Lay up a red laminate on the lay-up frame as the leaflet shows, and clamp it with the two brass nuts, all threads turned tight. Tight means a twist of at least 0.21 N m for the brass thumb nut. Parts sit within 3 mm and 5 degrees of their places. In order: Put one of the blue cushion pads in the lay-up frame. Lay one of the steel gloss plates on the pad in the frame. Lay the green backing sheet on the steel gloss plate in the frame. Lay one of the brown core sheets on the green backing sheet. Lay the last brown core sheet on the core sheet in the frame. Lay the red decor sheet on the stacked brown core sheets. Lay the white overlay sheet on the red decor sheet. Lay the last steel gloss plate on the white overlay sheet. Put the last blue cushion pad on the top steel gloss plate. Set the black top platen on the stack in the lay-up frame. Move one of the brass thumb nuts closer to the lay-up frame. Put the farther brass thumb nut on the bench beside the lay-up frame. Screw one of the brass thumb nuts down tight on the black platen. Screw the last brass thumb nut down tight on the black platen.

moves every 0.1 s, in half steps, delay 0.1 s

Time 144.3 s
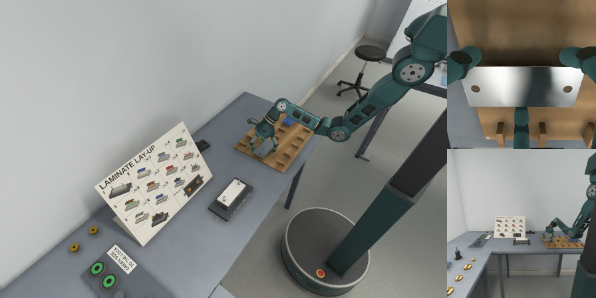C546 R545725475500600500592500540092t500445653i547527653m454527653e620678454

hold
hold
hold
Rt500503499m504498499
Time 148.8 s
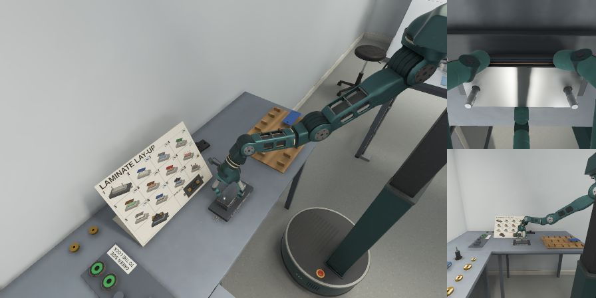C546 R502719405501600498592500540076t500454652i540523652m459524653e581650426

hold
hold
R500502500
Rt500499500i500500501m501499500
Rt500499500i500500501m501500500
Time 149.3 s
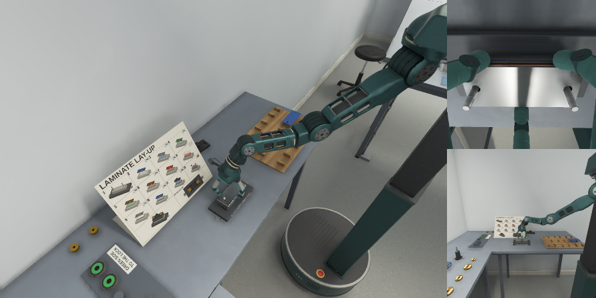C546 R502719405501600498592500540076t500455652i539523652m459524653e581650426

Ri501500500m499500500
Rt500499500i501501499m499500500
Rt500498500i502501499m499501500
Rt500497500i503501500m498501500
R501494502t500493500i506503500m494503500
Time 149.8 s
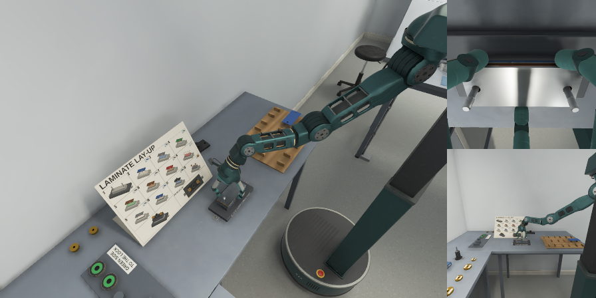C546 R502719405501600498592500540080t500452652i541524652m456525653e581650426

R504478505t500489500i510506501m491505500
R510464515499500503500m493504500
R522458532498500512500t500494500
R534460547496500517500
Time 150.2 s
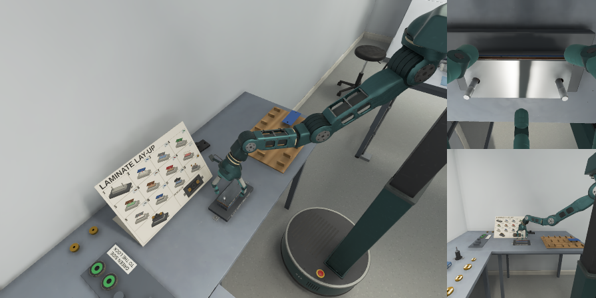C546 R503714407499600498592502540100t500442652i551529653m449530653e584653427

R545466559496500523500
R554470575497500529500
R563478587499500535500
R565484592500500537500
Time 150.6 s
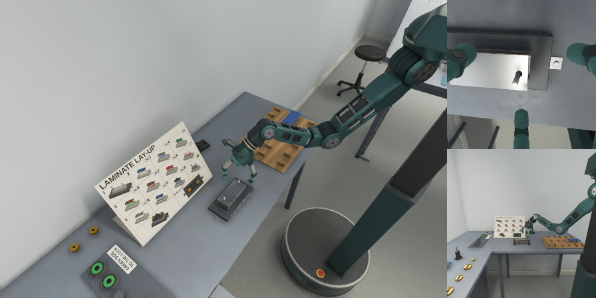C546 R512707420480598495590520540102t500440652i552530653m448530653e600669435

R568490593504502537500
R566492594507502538500
R565494592509502537500
R564496590512504536500
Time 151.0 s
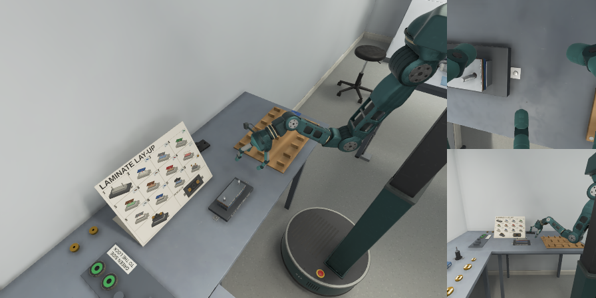C546 R525704439455589498581542540102t500440652i552530653m448530653e625680442

R563498587516504535500
R561500588519506531500
R559502588520506524500
R560502590522508513500
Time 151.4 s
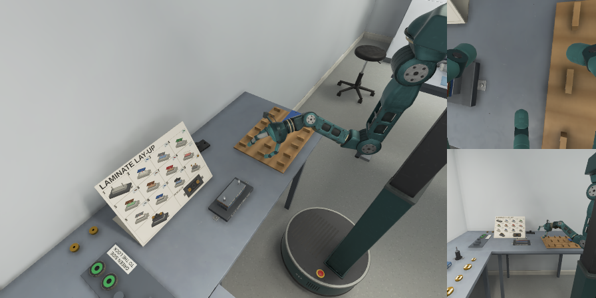C546 R538703458435576509571556543102t500440652i552530653m448530653e647684441

R560502590522508502500
R560502590521508494500
R560504590516508487500
R557504589512508476500
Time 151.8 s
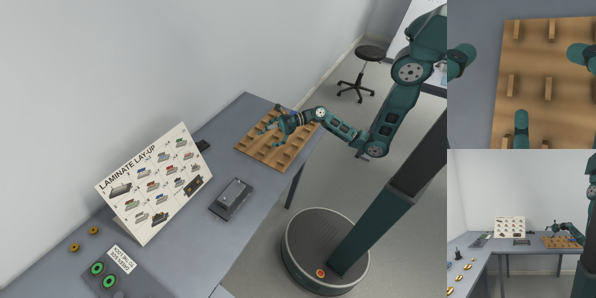C546 R551704477435572523573550547102t500440652i552530653m448530653e655683436

R555504588505508465500
R554504586500508461500
R555506588495506461500
R556508590492504460500
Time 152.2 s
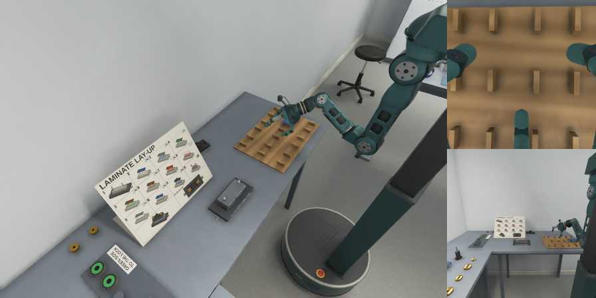C546 R563705495454584528584531545102t500440652i552530653m448530653e648684440

R556510592489504461500
R557512593485504463500
R557514593482502466500
R559518593479500470500
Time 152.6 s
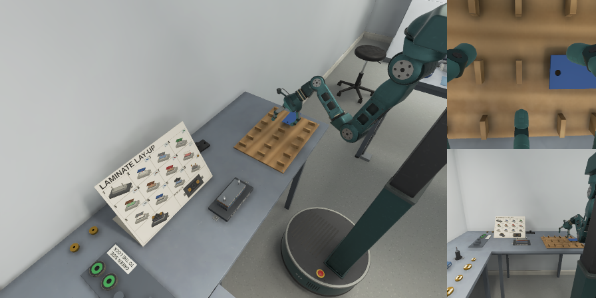C546 R576708514479596520591512541102t500440652i552530653m448530653e637681456

R557524589476500473500
R551534585475500476500
R542538567480500482500
R527540541489500489500
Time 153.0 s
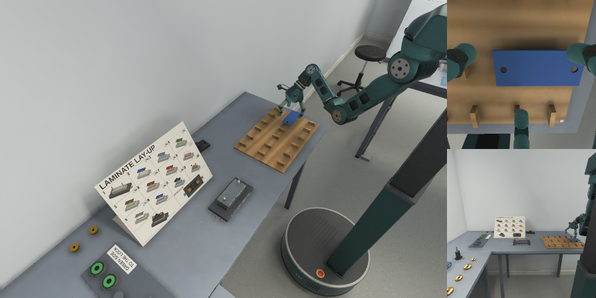C546 R587714532497600503592502540102t500440652i552530653m448530653e632674476

R514532518496500495500
R504516505
hold
R497500499
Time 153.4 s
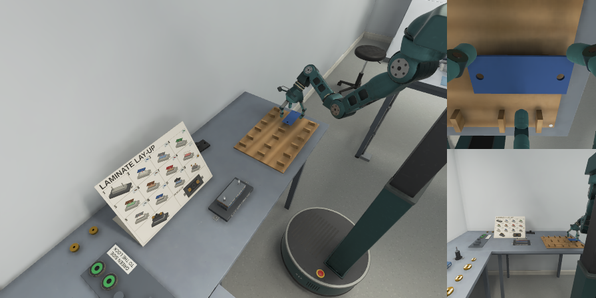C546 R590719536500600500592500540102t500440652i552530653m448530653e631671482

hold
R498506501t500503500i497498500m503498500
R497518499t500505500i496498500m504497500
R499526498t500503500i499500500m501500500
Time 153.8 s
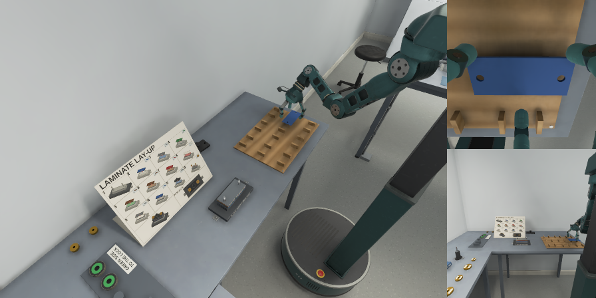C546 R590720536500600500592500540100t500442652i551529653m449529653e631671482

R499528498i498499500m502499500
R500522500t500505500i493496500m507496500
R500512500t500498500i499500500m501500500
Rt500499500
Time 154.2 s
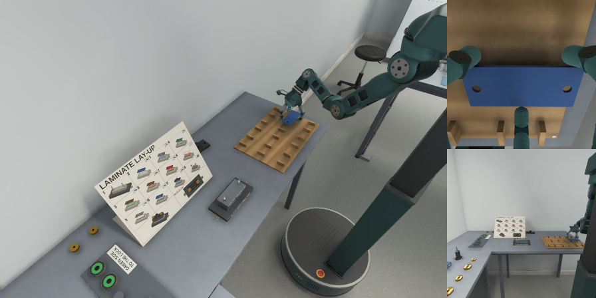C546 R590725535500600500592500540090t500446652i546527653m454527653e631671482

hold
hold
Rt500510500i493496500m507496500
hold
Ri493496500m507496500
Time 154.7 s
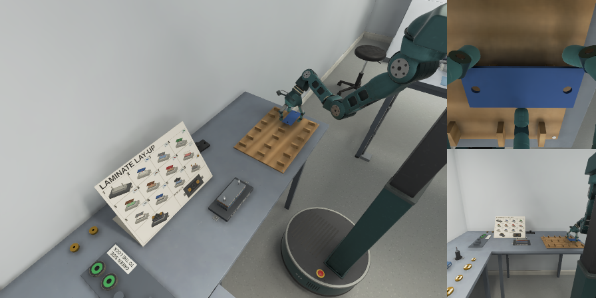C546 R590725535500600500592500540092t500446653i547527653m453527653e631671482

hold
Rm504498500
Rt500503500i497498499m505497499
Ri496498499m506496499
Rt500504499m507496499
Ri496498499m507496499
Ri495497499
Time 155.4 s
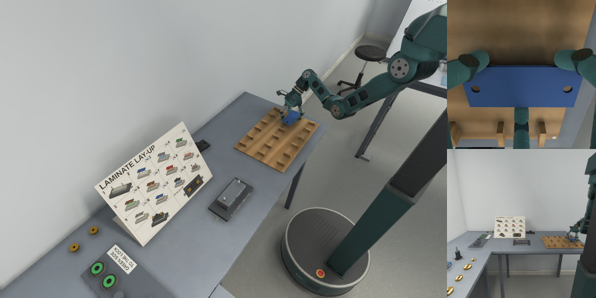C546 R590725535500600500592500540077t500454653i541523652m458524653e631671482

hold
hold
R498482494
R490462487503500501500
R477448464509500507500
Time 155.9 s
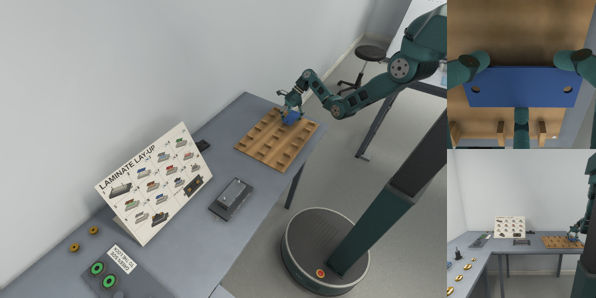C546 R590724535500600500592500540076t500454652i540523652m458524653e631671481

R463446440519500514500
R453450420523500521500
R447460411526500526500
R444470408523500530500
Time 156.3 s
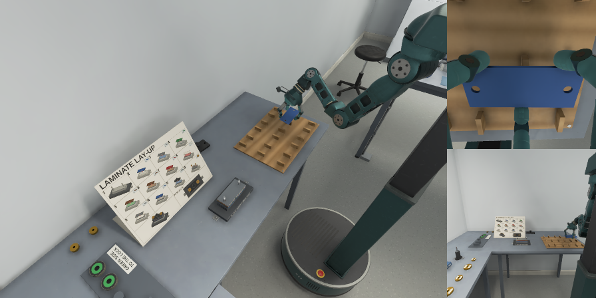C546 R583713525491599512592504540076t500454652i540523652m458524653e633677469

R442476409520500533500
R443482413516498535500
R445484412514496535500
R446486414510496537500
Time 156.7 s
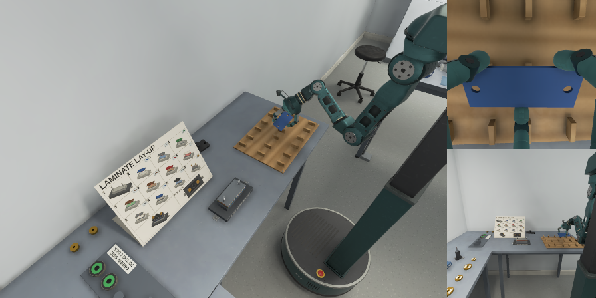C546 R570707506469592526589518542076t500454652i540523652m458524653e641683450

R446486414505496539500
R447488416501494540500
R447490418500492537500
R445492417492492529500
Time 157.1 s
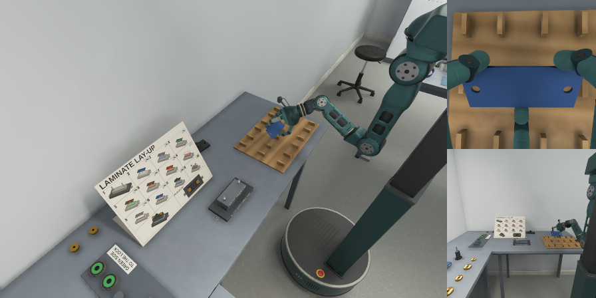C546 R558704488445579529580539546076t500454652i540523652m458524653e651683437

R442492414487492520500
R438492411481492512500
R436492411481492506500
R436492411478492494500
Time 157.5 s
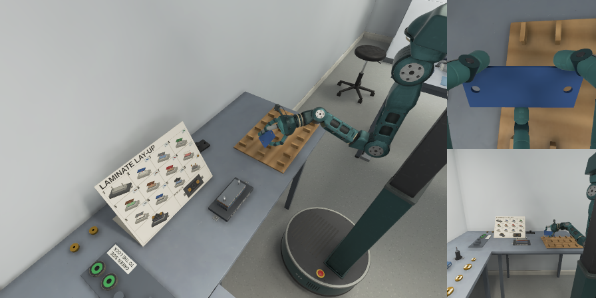C546 R546702470433571520571554546076t500454652i540523652m458524653e655683437

R438492411480492482500
R439492412481494473500
R438494415483496468500
R437496413485496463500
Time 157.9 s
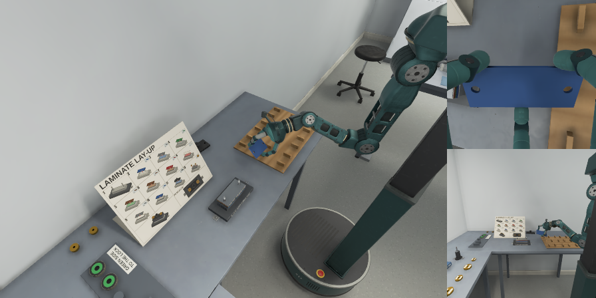C546 R533701451440580507574553542076t500454652i540523652m458524653e642683441

R436498410487496462500
R435500408491498463500
R435502408494500464500
R435504408498500462500
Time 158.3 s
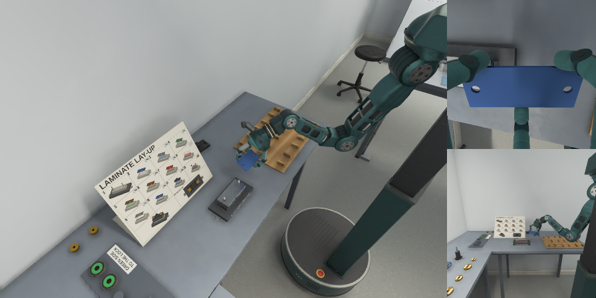C546 R520701432463593498585535540076t500454652i540523652m458524653e618678440

R436506410500498463500
R441510418502498467500
R447516427503500471500
R460522443503500480500
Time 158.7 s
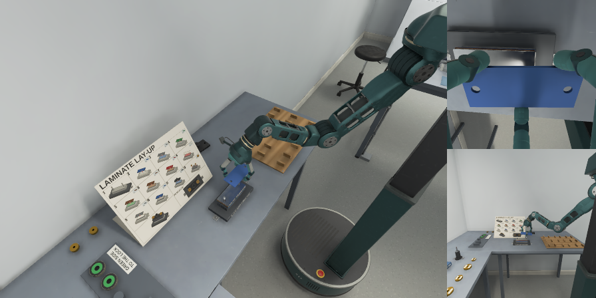C546 R508703414489599498591511540076t500454652i540523652m458524653e594664432

R474526463502500488500
R489522483500500496500
R496508495
hold
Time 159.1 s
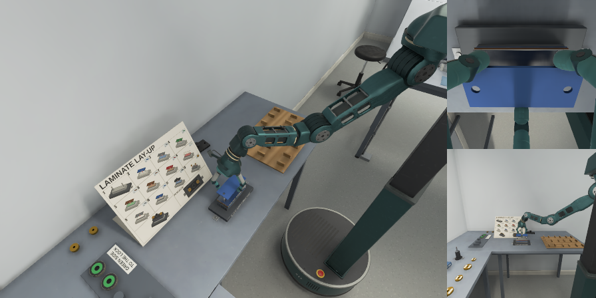C546 R502707405500600500592500540076t500454652i540523652m458524653e582651426

hold
R502508499497500499500
R504514499
R503514501
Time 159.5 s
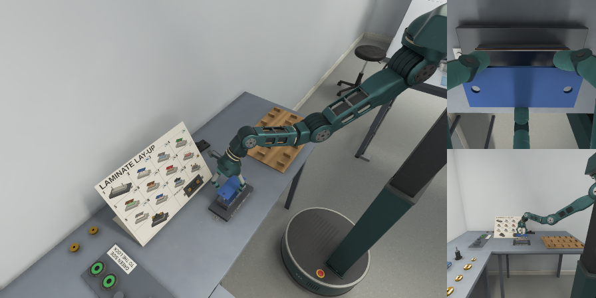C546 R502708405500600499592500540076t500454652i540523652m458524653e582651426

R501510502499500498500
R501512502
R500514500
R500524500
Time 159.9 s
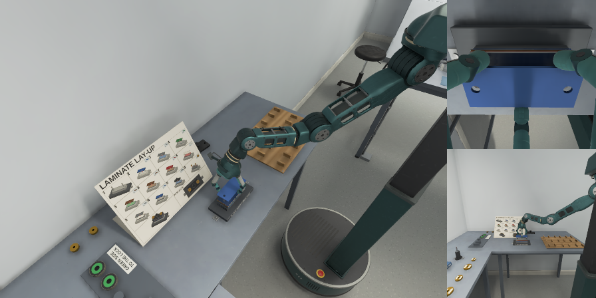C546 R502711405501600499592499540076t500454652i540523652m458524653e582651426

R500532500
R500532500
R500526500
hold
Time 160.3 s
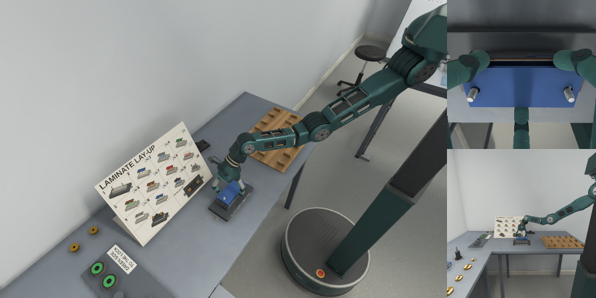C546 R502717405502600499592499540076t500454652i540523652m458524653e581650426

R503504501
hold
hold
Rt500499500i501500500m501499500
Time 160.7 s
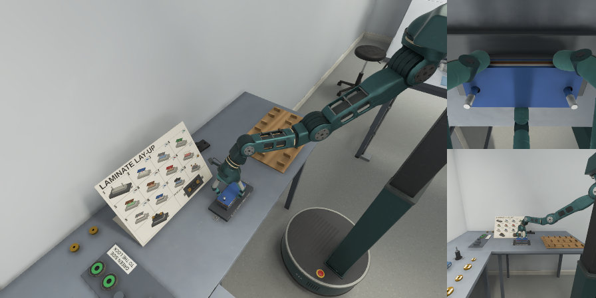C546 R502718405501600499592499540076t500454652i539523652m458524653e581650426

R500502500t500499500m501500500
Rm499500500
R500496500t500499500i501500500
R505482507t500498500i502501500m499501500
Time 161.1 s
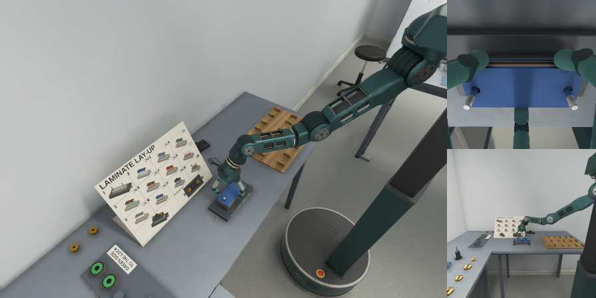C546 R502719405501600499592499540078t500453652i540523652m457525653e581650426

R511466517501502502500t500497500i502501500m498501500
R527458541501506504500t500495500i505503500m496503500
R544456562502510506500t500495500m497502500
R558462580501514508500
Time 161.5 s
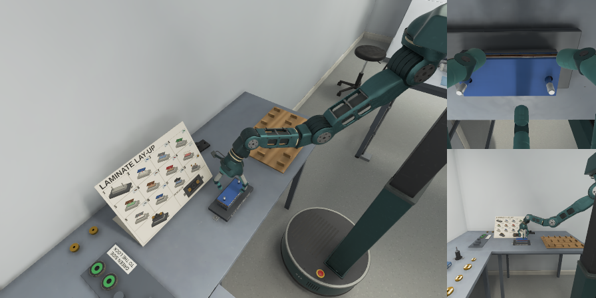C546 R506712410499600499593501537086t500449652i543525652m454526653e586656428

R564470589502516510500
R567480592504516509500
R565484592504516509500
R565488592504516509500
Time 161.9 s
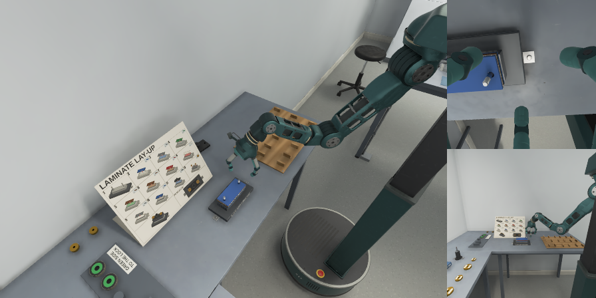C546 R519706428491600501596508527089t500447652i545526652m454527653e601669436

R568490593504518509500
R571490590506518509500
R574490587506516509500
R575490584504516509500
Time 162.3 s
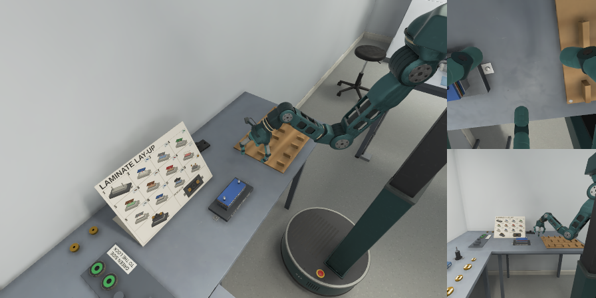C546 R533703447484599505598515515089t500447652i546526652m454527653e616677442

R577490583504516509500
R578490581504516509500
R580492580504518509500
R581490577504518509500
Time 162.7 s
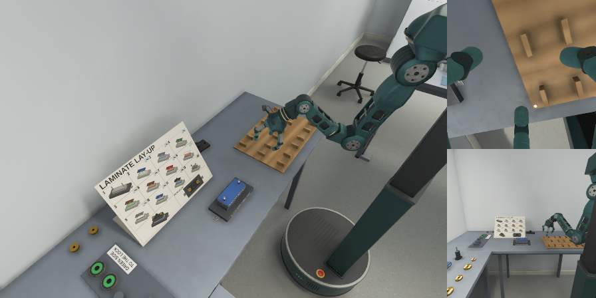C546 R549701465478597509597522504089t500447652i546526652m454527653e632682444

R583490577504516509500
R584490574504516509500
R586490573504516509500
R587490573504518509500
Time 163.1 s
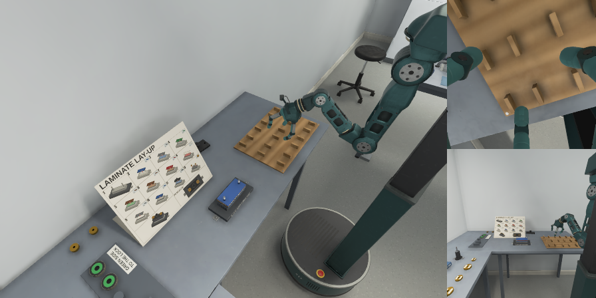C546 R566699481472595514595529493089t500447652i546526652m454527653e645683442

R589492570504518509500
R588492568504518509500
R590490567506516509500
R592490567506516509500
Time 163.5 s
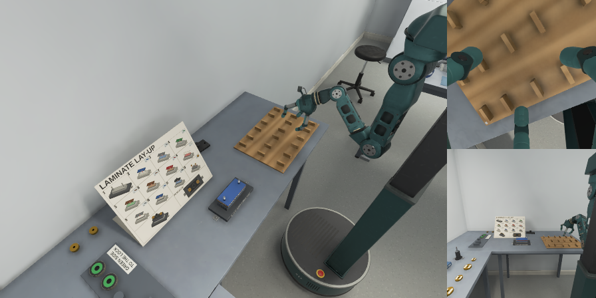C546 R584697495467592520591537482089t500447652i546526652m454527653e652683435

R593490566504518509500
R593492566504518509500
R593492566504518509500
R594492563504516509500
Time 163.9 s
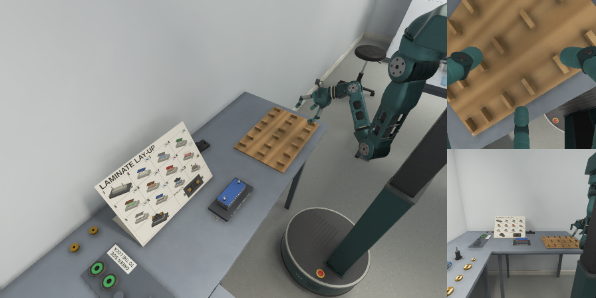C546 R604695509462589527585544473089t500447652i546526652m454527653e650683432

R596490561502516510500
R599490559502518510500
R599490557504518509500
R600492555504518509500
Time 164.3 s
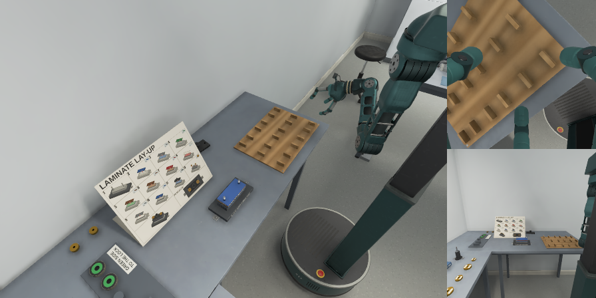C546 R623692522459585533578552464089t500447652i546526652m454527653e648684438

R601492552503518507500
R603490551503518507500
R602490550502516510500
R603492547502516510500
